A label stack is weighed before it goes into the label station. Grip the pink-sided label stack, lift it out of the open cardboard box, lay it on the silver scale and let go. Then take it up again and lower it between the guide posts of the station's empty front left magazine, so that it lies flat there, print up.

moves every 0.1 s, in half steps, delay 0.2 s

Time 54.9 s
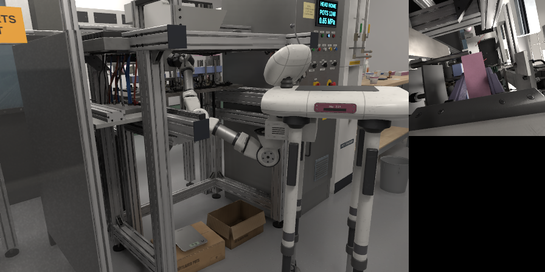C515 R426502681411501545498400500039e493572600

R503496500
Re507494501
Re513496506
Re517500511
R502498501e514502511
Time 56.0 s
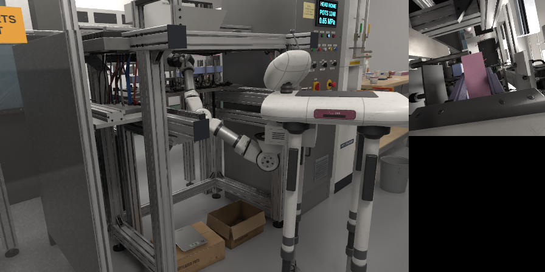C515 R426502681411501545499400500039e496572602

R502530501e502530501
R502548501e500546500
R502550501e498550499
R503546500e499548502
R502536501e503538505
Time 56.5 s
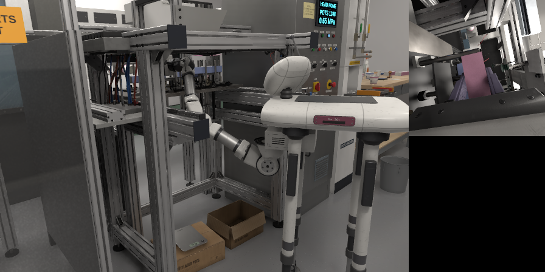C515 R426509681410501545498400499039e496578601

R502520501e503522502
Re502508501
R503498500
hold
hold
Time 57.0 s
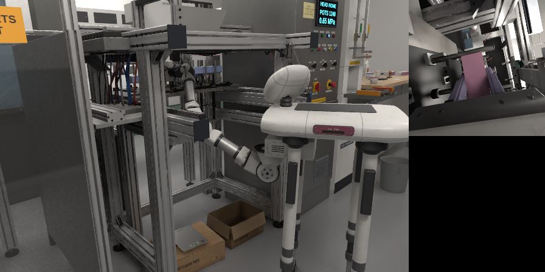C515 R426516682411501545498400499039e497586602

R503502500498500499500
R503504500496500499500
R503504500494502501500
R503504500494502501500
R503502500496500502500
hold
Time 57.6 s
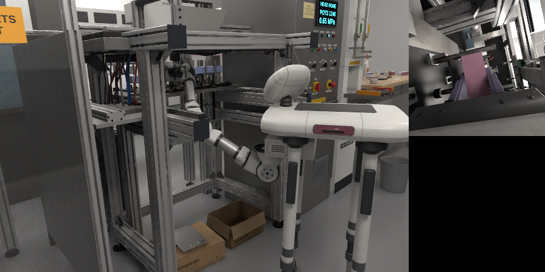C515 R426516681411503545498400502039e496586601

hold
hold
R502500501497500500510
R502500501497500500506
hold
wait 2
